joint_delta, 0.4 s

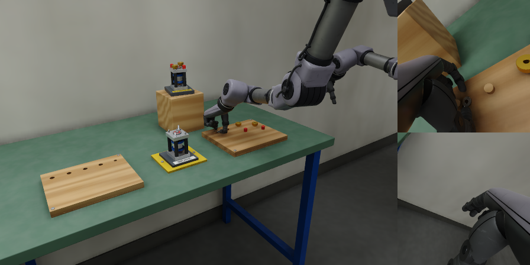R joints 20 0 75 163 55 -172, 612 -204 945, 5 -22 -97, 99 -12 7, 96, tips 15 -12 123, 26 105 124, 5 106 125, -16 106 122, -40 102 103. L joints 16 3 62 -15 -43 30, 563 338 872, 0 0 -100, -92 -38 0, 14, tips 16 -26 109, 23 -66 110, 5 -43 74, -11 -40 66, -27 -38 59. Torso joints 644. Base. Camera -519 720 1365, 88 -25 -40, -28 -96 -3

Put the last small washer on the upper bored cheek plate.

L502500489497509504499t500500500i500499500m500500500r500500500l500500500
